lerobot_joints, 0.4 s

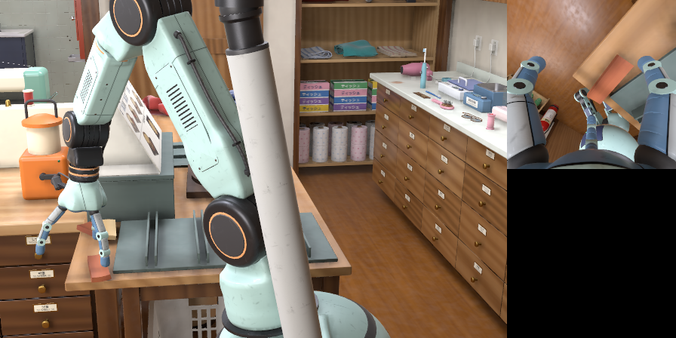R joints 42 14 119 21 37 104, 311 -266 59, 11 3 -99, -94 -32 -11, 142, tips 0 -79 146, 69 40 147, -69 40 147. Torso joints 180. Base. Camera -26 1025 633, -1 -95 -30, -100 1 0
{"j1.pos": 42.2, "j2.pos": 14.0, "j3.pos": 119.0, "j4.pos": 20.9, "j5.pos": 37.2, "j6.pos": 103.5, "grip.pos": 100, "thumb_x.pos": 0.0, "thumb_y.pos": -79.3, "thumb_z.pos": 146.2, "index_x.pos": 69.2, "index_y.pos": 40.0, "index_z.pos": 146.6, "middle_x.pos": -69.0, "middle_y.pos": 39.9, "middle_z.pos": 146.8, "t1.pos": 180.0, "forward.pos": 0.0, "left.pos": 0.0, "turn_left.pos": 0.0}

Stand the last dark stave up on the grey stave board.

{"j1.pos": 42.2, "j2.pos": 14.2, "j3.pos": 119.1, "j4.pos": 21.0, "j5.pos": 37.1, "j6.pos": 103.6, "grip.pos": 100, "thumb_x.pos": 0.0, "thumb_y.pos": -79.5, "thumb_z.pos": 146.4, "index_x.pos": 69.1, "index_y.pos": 40.0, "index_z.pos": 146.7, "middle_x.pos": -68.1, "middle_y.pos": 39.4, "middle_z.pos": 146.9, "t1.pos": 180.0, "forward.pos": -0.2, "left.pos": 0.0, "turn_left.pos": 0.0}
